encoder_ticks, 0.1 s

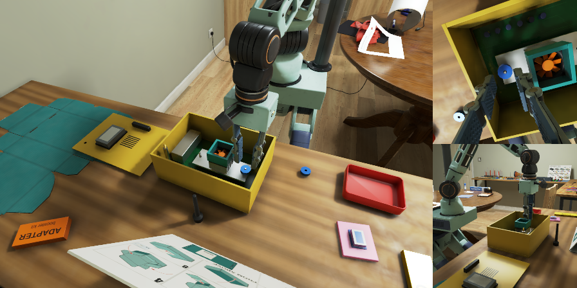R joints -28 25 -38 102 18 60 172, 502 -19 90, 0 1 -100, -16 -99 -1, 32. Torso joints 229. Base. Camera 905 56 545, -66 -25 -71, -32 95 -4
1733,2330,1612,3205,2252,2728,4007,32,229,0,0,2048

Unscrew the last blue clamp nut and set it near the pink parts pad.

1712,2358,1579,3214,2289,2710,3976,32,228,0,0,2048
